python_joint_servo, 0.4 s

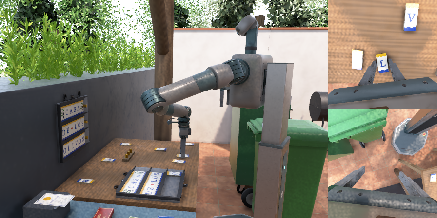R joints 90 88 -94 142 -93 87 -126, 345 -415 1036, 0 0 -100, 0 100 0, 128. L joints 65 52 -110 136 49 -75 -55, 343 238 817, 0 0 -100, 55 -84 0, 46. Torso joints 798. Base. Camera -401 1556 1367, 55 -82 -18, -83 -56 1
right.servo_j([1.577, 1.540, -1.643, 2.475, -1.625, 1.524, -2.205])
right.gripper.move(0.128)
left.servo_j([1.130, 0.913, -1.919, 2.368, 0.857, -1.317, -0.960])
left.gripper.move(0.046)
torso.move(0.798)
base.move(0.000, 0.000, 0.000)

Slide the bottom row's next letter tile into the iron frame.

left.servo_j([1.125, 0.911, -1.921, 2.363, 0.853, -1.314, -0.961])
left.gripper.move(0.006)
